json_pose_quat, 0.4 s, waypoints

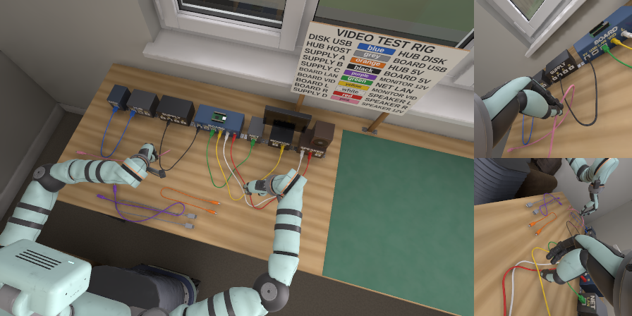R 597 -384 863, 6 0 -100, -1 100 0, 20, tips 13 23 104, 20 56 105, 6 56 106. L 628 2 881, 12 0 -99, -93 -35 -11, 0, tips 11 -33 105, 19 -36 103, 5 -42 106. Base. Camera 344 -395 1792, 36 11 -93, 26 -97 -1
{"right": {"position": [0.597, -0.384, 0.863], "rotation": [0.031, -0.005, 0.999, 0.000], "gripper": 0.020, "thumb": [0.013, 0.023, 0.104], "index": [0.020, 0.056, 0.105], "middle": [0.006, 0.056, 0.106]}, "left": {"position": [0.628, 0.002, 0.881], "rotation": [0.035, -0.820, 0.569, -0.047], "gripper": 0.000, "thumb": [0.011, -0.033, 0.105], "index": [0.019, -0.036, 0.103], "middle": [0.005, -0.042, 0.106]}, "base": [0.000, 0.000, 0.000]}

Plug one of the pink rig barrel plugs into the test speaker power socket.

{"right": {"rotation": [0.032, -0.005, 0.999, 0.000], "middle": [0.006, 0.056, 0.105]}, "left": {"position": [0.623, 0.002, 0.933], "rotation": [0.067, -0.799, 0.591, -0.089], "thumb": [0.014, -0.046, 0.101], "index": [0.019, -0.036, 0.104], "middle": [0.004, -0.035, 0.103]}}
